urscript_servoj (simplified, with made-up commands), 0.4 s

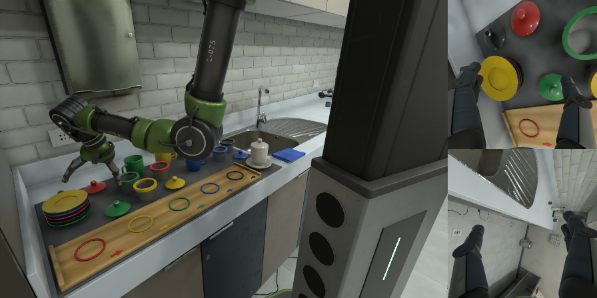R joints 34 -15 132 0 -98 0, 426 -456 253, 70 -48 -52, 43 -30 85, 126, tips 0 -75 146, 12 74 147, -12 74 147. L joints 54 7 95 22 -112 30, 389 570 118, 28 32 -91, -7 -93 -35, 126, tips 0 75 145, 12 -74 147, -12 -74 147. Torso joints 799. Base. Camera -343 418 482, 85 -35 -39, -39 -92 -1
right: servoj([0.5993, -0.2571, 2.2981, 0.0007, -1.7177, 0.0021])
right: rq_move(0)
right: set_thumb([0.000, -0.075, 0.146])
right: set_index([0.012, 0.074, 0.147])
right: set_middle([-0.012, 0.074, 0.147])
left: servoj([0.9392, 0.1179, 1.6562, 0.3780, -1.9488, 0.5303])
left: rq_move(0)
left: set_thumb([0.000, 0.075, 0.145])
left: set_index([0.012, -0.074, 0.147])
left: set_middle([-0.012, -0.074, 0.147])
set_torso([0.799])
set_base([0.000, 0.000, 0.0000])

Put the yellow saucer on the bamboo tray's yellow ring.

left: servoj([1.0269, 0.2824, 1.4338, 0.6430, -1.8869, 1.1337])
set_base([0.000, 0.000, -0.0003])
